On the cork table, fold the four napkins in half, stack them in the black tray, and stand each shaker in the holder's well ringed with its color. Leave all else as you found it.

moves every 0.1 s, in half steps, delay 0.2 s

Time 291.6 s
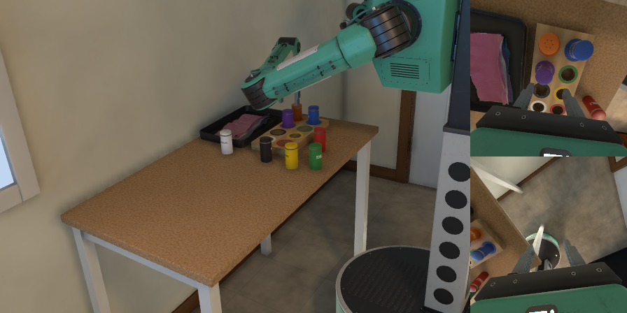C526 R615645758500600500582500557061e704566770 L536660695500600501581500441059e507616606

L461498417
L461504417
L457510410
L455514405
L455516405
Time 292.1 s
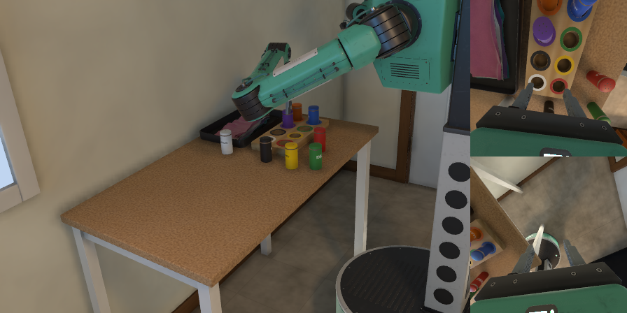C526 R615645759500600500582500557061e704566770 L525661672500600501581501441062e502615581

L460516409500500500503e499480405
L464516420
L468514431
L476510450
L484506467
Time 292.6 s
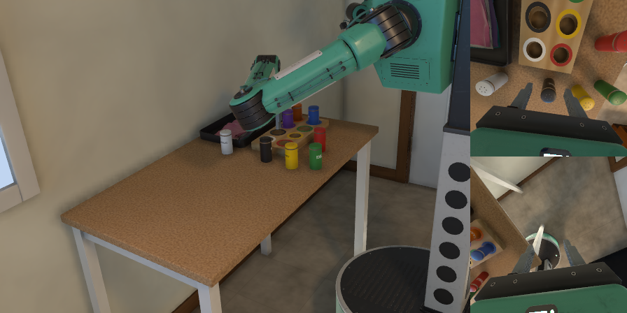C526 R615645758500600500582500557061e704566770 L515665651500600501581501441065e502611556

hold
L498500495
L501500498
hold
hold
